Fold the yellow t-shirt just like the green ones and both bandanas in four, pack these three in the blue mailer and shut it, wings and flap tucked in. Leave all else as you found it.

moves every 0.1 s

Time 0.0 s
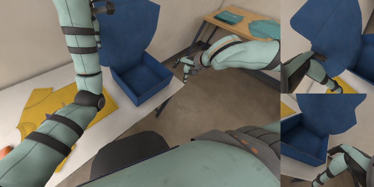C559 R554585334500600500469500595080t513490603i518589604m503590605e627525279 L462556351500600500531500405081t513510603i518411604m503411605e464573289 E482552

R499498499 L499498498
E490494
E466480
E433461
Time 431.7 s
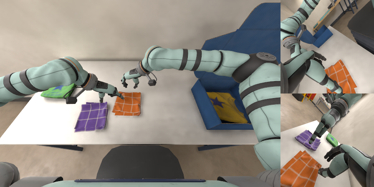C555 R491594332492600502402492516032t512517605i518562605m503562605e588547309 L471594311500600500402500481060t513510603i513411604m505464565e382556278 E500548

hold
Rt500498501i499503501m500497499 Lm500500499
Rt500490501i498512501m500486490
Rt500480500i496520500m501478476
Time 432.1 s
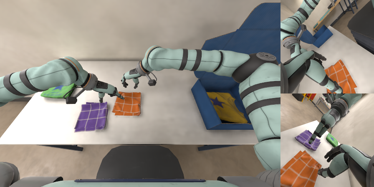C555 R491594332492600502402492516034t512514605i517566606m503556602e588547309 L471594311500600500402500481061t513511603i513411604m505463562e382556278 E500548

Rt500477498i496521498m502481467
Rt500482497i497516497m501489472
Rm501497484
Rm500498493
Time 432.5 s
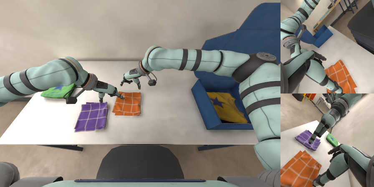C555 R491594332492600502402492516058t512491603i513588604m505537567e588547309 L471594311500600500402500481061t513511603i513411604m505463562e382556278 E500548

Rm500500495
Rt500499500
R502500500t500512502i500490502 L503500500t500490501i500505501
R504503503500499500500t501518502i500488502 L507503501500501500500t500484501i500511501
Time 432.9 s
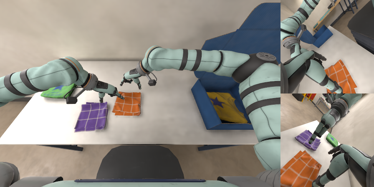C555 R491594332492600502402492516057t512492603i513587604m505537563e588547309 L471594312500600500402500481058t513508604i513413604m505463562e382557279 E500548

R507506506i500486501 L511506502500502500500t500485501i500511501
R509509508500499499500t500511500i500489500 L514509503500502500500t500488500i500513500
R510511509500498499500t500511500i500490500 L517511504500502500500t500487500i500513500
R510513510500498499500t500512500i500489500 L519513504501503500500t500487500i500512500
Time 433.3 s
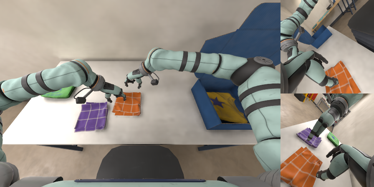C555 R494598336493600501401493514031t513510605i513570606m505537562e589551309 L477598313500600499401500484031t513490605i513429605m505463562e387561284 E500548

R511515511500498499500t500511500i500489500 L520514505501503500500t500489500i500512500
R510516510500498498500t500501499i500497499 L519515505500503500500t500498500i500504500
R509516510500498498500t501514497i502485497m500500498 L518516505500503500500t501487497i501515497m500500498
R508516509500498499500t500502500i500496500m501500500 L517516504501502500500t500499500i500504500m501500500
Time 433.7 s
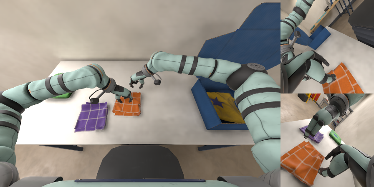C555 R498605340495600500401495511018t513518604i513562605m505537562e589556308 L484605316500600499401500489018t513482605i513439605m505463562e394568290 E500548

R507516508500498499500t501510498i501489498m500500499 L517516504501502500500t500493499i500507499m501500500
R506516508501498499500t499496501i498503501m500500501 L517517504501503500500t501483495i502516495m500500498
R505517507501498499500i499503501 L516517504501503500500t499502501i499497501m499500501
R504518507500498499500t499495501i499505501 L515517504500503500500i499492502
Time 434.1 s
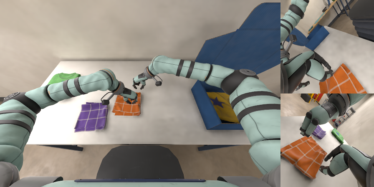C555 R501614345496600500400496507011t513523604i513556605m505537562e588561308 L492614318500600500400500494000t513468602i514453603m505464561e401574293 E500548

R504519506500497499500 L515518505500503500500
R503519505501497499500 L514519504501503501500t500505501
R502518505501498499500 L513518503501502501500
R502516504500498499500 L511517503501502500500
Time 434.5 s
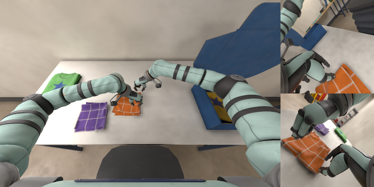C555 R502623348498600500400498503014t513521604i513558605m505537562e585567307 L498623321498600500400498498013t512479605i513443605m505463563e408580295 E500548

R501514502500498500500 L509514503500502500500
R501511502 L507511502
R501507501501499499500 L505507500501501500500
L502502499
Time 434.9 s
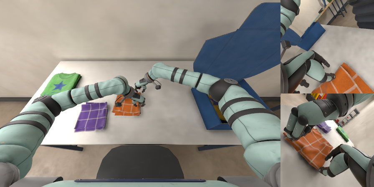C555 R503629349498600500400498501014t513521604i513558605m505537562e582571307 L501629322498600500400498500013t512479605i513442605m505463563e412583295 E500548

R500499499500500500500
hold
hold
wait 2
R500498499 L499498500
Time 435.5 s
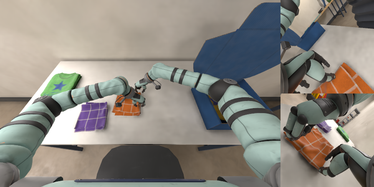C555 R503629349498600500400498501014t513521604i513558605m505537562e582571307 L501629322499600500400498501013t512479605i513442605m505463563e412584295 E500548

hold
hold
hold
R500501499 L500502498
R499505499 L501505497500500501500
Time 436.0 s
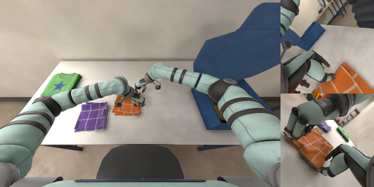C555 R502629349498600500400498501014t513521604i513558605m505537562e582571307 L501629322498600500400498501013t512479605i513442605m505463563e412584295 E500548

R499509499 L501509497
R500512499500500501500 L500512497
R499513498 L500513496500500501500
R500513498501500501500 L500513495
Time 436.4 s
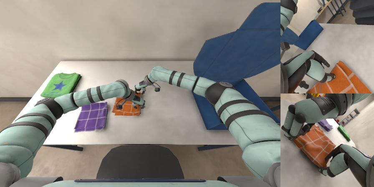C555 R502634349497600500400497501014t513521604i513558605m505537562e580575306 L501634321497600500400497500013t512479605i513442605m505463563e413586294 E500548

R500509499 L501510496
R500506499 L501506498
R500503499500500500500 L500503498
hold
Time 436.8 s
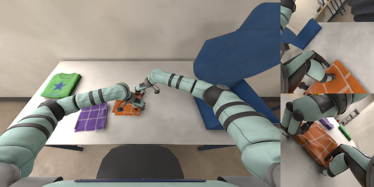C555 R502638349497600500400497500014t513521604i513558605m505537562e580577305 L501638320497600500400497501013t512479605i513442605m505463563e414588293 E500548

hold
hold
Rt500505500i500496500 Lt501493500i500505500
hold
Rt500505500i500496500 Lt500493500i500505500
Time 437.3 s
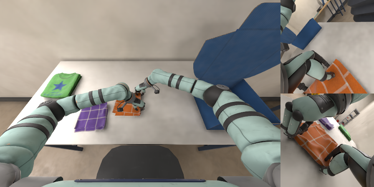C555 R502638349497600500400497500009t513524604i513555605m505537562e580577305 L501638320497600500400497501008t513475605i513446605m505464563e414588293 E500548

Rt500504500i500495500 Lt500493499i500505500
Rt500504500 Lt500494499i500505500
Rt500504500i501495500 Lt500494500i500506500
Rt500504500i501494500 Lt500495500i501506500
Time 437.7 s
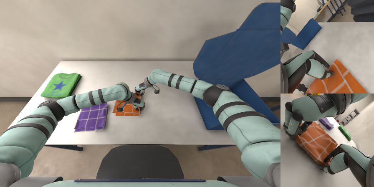C555 R502638349497600500400497500003t513528605i513551606m505537562e580577305 L501638320497600500400497501000t513470605i513450606m505464563e414588293 E500548

Rt500505500i501494500 Lt500494499i501507499
Rt500505500i501493500 Lt500492499i501508498
Rt500506500i501491499 Li501508498
Rt500507499i501490498 Lt500495499i500504499
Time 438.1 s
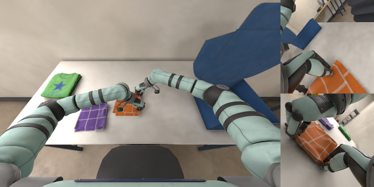C555 R502638350496600500400496500000t513530606i514548607m505537562e580577305 L501638320497600500400497501000t512467606i513453606m505464563e414588293 E500548

Rt500502499 Lt501488495i502514495m500500499
Rt500513496i502487496m500500499 Lt502479491i504522491m500500497
Rt502523491i504479491m500500497 Lt503473487i505528486
Rt503530486i505474486 Lm501500497
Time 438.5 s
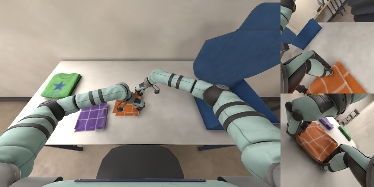C555 R502638349497600500400497500000t512530605i514542605m505537560e580577305 L502638320497600500400497501000t513467605i514455606m505463560e414588293 E500548

Rm500500497 Li505526486m501500497
Rt503529487m500500497
Lm500500497
Rm500500497
Lm500500497
Rm500500498
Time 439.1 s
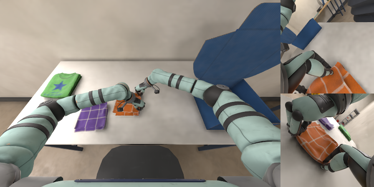C555 R502638349497600500400497500000t512531605i514543605m505537556e580577305 L501638320497600500400497501000t512466605i514455606m506463555e414588293 E500548

R499497499m500500498 L499497500m500500498
R498491499m500500498 L498491500m500499498
R497485500m500501498e499489505 L497485499
R496479500500500499500 L496479498
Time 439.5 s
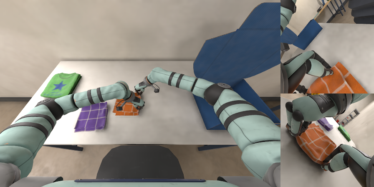C555 R501635349497600500400497500000t512531605i514543605m505537553e580575306 L501635320497600500400497500000t512466605i514455606m506463553e412586294 E500548

R496474499 L496475499500500499500
R497472499500500499500 L497472499e495489503
R498471499 L498470499500500499500
R499469499 L499470499
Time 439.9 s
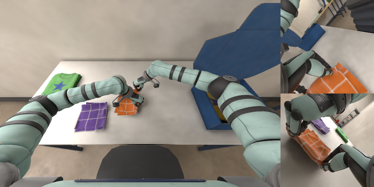C555 R500625350498600500400498501000t512531605i514543605m505538553e581567308 L499625320498600500400498500000t511466605i514454606m506462553e410581295 E500548

R500469498500500499500 L500470498
R500470497 L500469497500500499500
R500470497 L500470497
R500470497 L501471497
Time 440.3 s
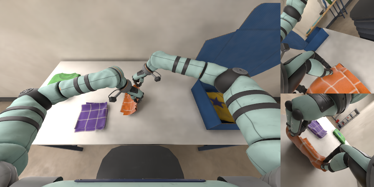C555 R500612349499600500400499501000t512531605i514543605m505538553e583560309 L499612320499600501400499500000t511466605i514454606m506462553e408573298 E500548

R502471496500501500500 L502471496
R505471496500503501500 L505471496
R507472496500503502500 L507472497
R509475497500503503500 L509474497
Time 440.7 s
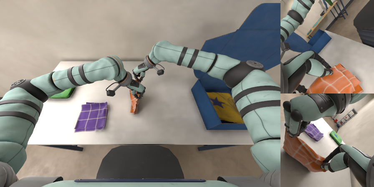C555 R501599348498600501400498504000t512531605i514543605m505538553e587553309 L501599319499600501400499500000t511466605i514454606m506462553e409565301 E500548

R509479497499503503500 L509479496
R508483497 L508484497
R505489497500501501500e505492499 L505489498
R502495498 L502494498500500499500
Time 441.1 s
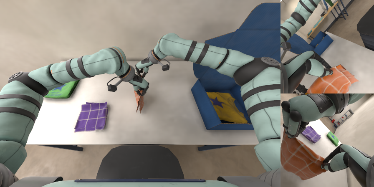C555 R504591347495600500400495507000t512531605i514543605m505538553e591549308 L504591318499600500400499500000t511466605i514454606m506462553e411560304 E500548

R500498499 L500498498
hold
hold
hold
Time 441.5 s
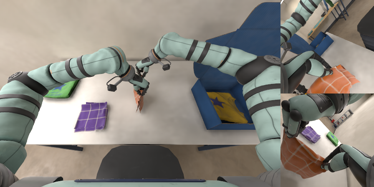C555 R505591347495600500400495507000t512531605i514543605m505538553e591548308 L504591318500600500400500500000t511466605i514454606m506462553e411560304 E500548

hold
hold
hold
hold
hold
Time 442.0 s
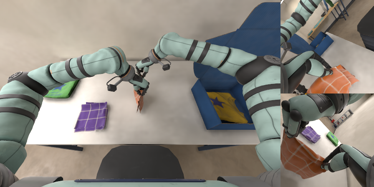C555 R505591347495600500400495507000t512531605i514543605m505538553e591548308 L504591318500600500400500500000t511466605i514454606m506462553e411560304 E500548

hold
hold
hold
hold
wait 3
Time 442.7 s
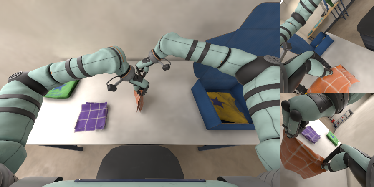C555 R505591347495600500400495507000t512531605i514543605m505538553e591548308 L504591318500600500400500500000t511466605i514454606m506462553e411560304 E500548

hold
hold
hold
hold
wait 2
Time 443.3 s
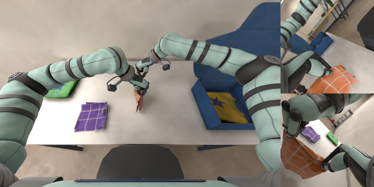C555 R505591347495600500400495507000t512531605i514543605m505538553e591548308 L504591318500600500400500500000t511466605i514454606m506462553e411560304 E500548

hold
hold
hold
hold
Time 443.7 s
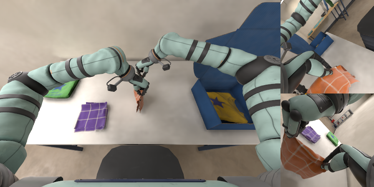C555 R505591347495600500400495507000t512531605i514543605m505538553e591548308 L504591318500600500400500500000t511466605i514454606m506462553e411560304 E500548

hold
hold
hold
hold
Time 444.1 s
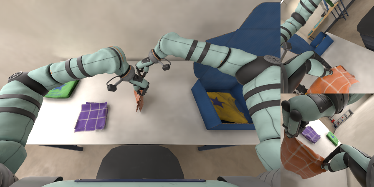C555 R505591347495600500400495507000t512531605i514543605m505538553e591548308 L504591318500600500400500500000t511466605i514454606m506462553e411560304 E500548

hold
hold
hold
hold
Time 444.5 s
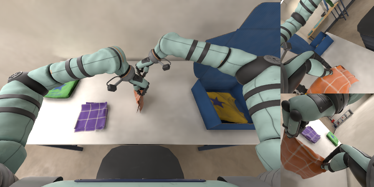C555 R505591347495600500400495507000t512531605i514543605m505538553e591548308 L504591318500600500400500500000t511466605i514454606m506462553e411560304 E500548

hold
hold
hold
hold
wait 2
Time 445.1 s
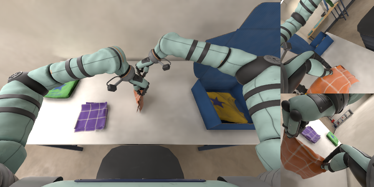C555 R505591347495600500400495507000t512531605i514543605m505538553e591548308 L504591318500600500400500500000t511466605i514454606m506462553e411560304 E500548

R501490498500501499500 L500490498
R501480497 L501480497
R501469495500502499500 L502469496
R501461494500503498500 L502460494
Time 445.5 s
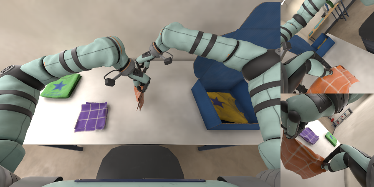C555 R505581346496600500401496510000t512531605i514543605m505538553e592543307 L505581317500600500400500500000t511466605i514454606m506462553e412555305 E500548

R502457494500503497500 L502456494
R502457495500503497500 L502458494
R501466495 L501467495
R500476496499502499500 L500477497
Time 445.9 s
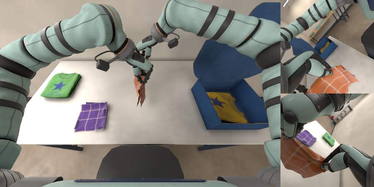C555 R506567344499600501401499513000t512531605i514543605m505538553e591532306 L505566315500600500400500500000t511466605i514454606m506462553e413542306 E500548

R500487498 L501487498
hold
hold
hold
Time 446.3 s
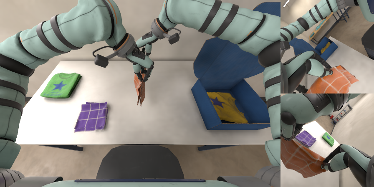C555 R506564344500600500401500515000t512531605i514543605m505538553e591530306 L506563315500600500400500500000t511465605i514454606m506462553e414540306 E500548

hold
B500496500
B500488500
B500478500
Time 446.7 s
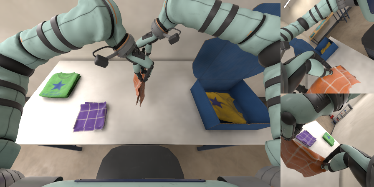C555 R506564344501600500401501515000t512531605i514543605m505538553e592530306 L506563315501600500400501500000t511465605i514454606m506462553e414540306 E500548

B500468500
B500459500
B500451499
B499444499
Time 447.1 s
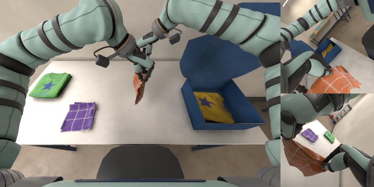C555 R506564344500600500401500515000t512531605i514543605m505538553e589530306 L506564315500600500400500500000t511465605i514454606m506462553e412540306 E500548

B499439499
B500436500
B500434500
L500499500 B500433499
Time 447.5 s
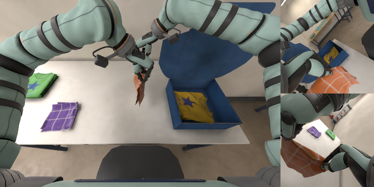C555 R506564344500600500401500515000t512531605i514543605m505538553e591530306 L506564315500600500400500500000t511465605i514454606m506462553e414540306 E500548

B500435499
B500437499
B499441499
B499447500
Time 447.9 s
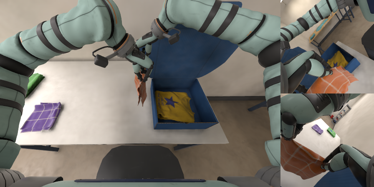C555 R506564344500600500401500515000t512531605i514543605m505538553e590530306 L505564315500600500400500500000t510465605i514454606m506462553e412540306 E500548

B500454500
B500463500
B500472499
B500481499
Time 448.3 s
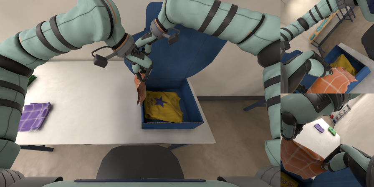C555 R505564344500600500401500515000t512531605i514543605m505538553e588530306 L505564315500600500400500500000t510465605i514455606m506462553e411540306 E500548

B500492500
hold
hold
hold
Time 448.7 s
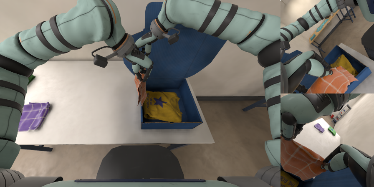C555 R505564344500600500401500515000t512531605i514543605m505538553e591530306 L505564315500600500400500500000t510465605i514454606m506462553e413540306 E500548

hold
hold
hold
hold
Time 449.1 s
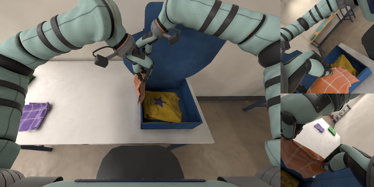C555 R506564344500600500401500515000t512531605i514543605m505538553e591530306 L505564315500600500400500500000t510465605i514454606m506462553e413540306 E500548

hold
hold
hold
hold
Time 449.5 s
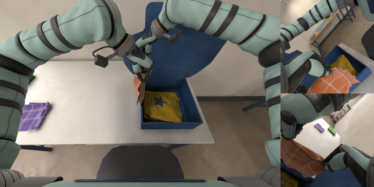C555 R506564344500600500401500515000t512531605i514543605m505538553e591530306 L505564315500600500400500500000t510465605i514454606m506462553e414540306 E500548

hold
hold
hold
hold
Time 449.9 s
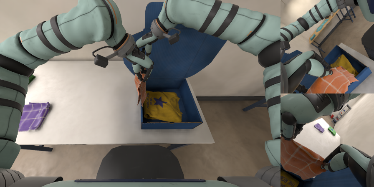C555 R506564344500600500401500515000t512531605i514543605m505538553e591530306 L505564315500600500400500500000t510465605i514454606m506462553e413540306 E500548

hold
hold
hold
hold
